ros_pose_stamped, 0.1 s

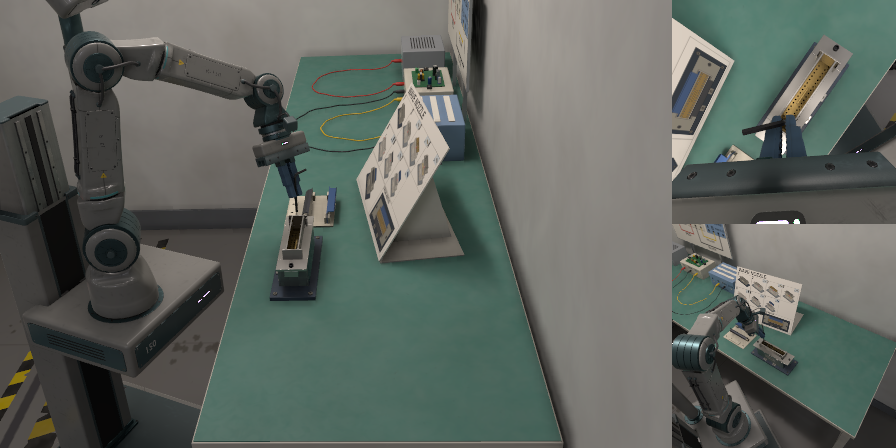R 371 246 162, 36 -18 -92, -46 -89 -1, 5. Base. Camera 1124 -1031 909, -40 77 -49, 90 43 -5
pose: {position: {x: 0.3712, y: 0.2456, z: 0.1624}, orientation: {x: 0.950, y: -0.234, z: 0.201, w: 0.046}}
gripper: {position: 0.0047}
base: {forward: 0.0000, left: 0.0000, turn_left: 0.000}

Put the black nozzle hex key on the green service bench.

pose: {position: {x: 0.3865, y: 0.2082, z: 0.1627}, orientation: {x: 0.978, y: -0.100, z: 0.185, w: 0.015}}
gripper: {position: 0.0000}
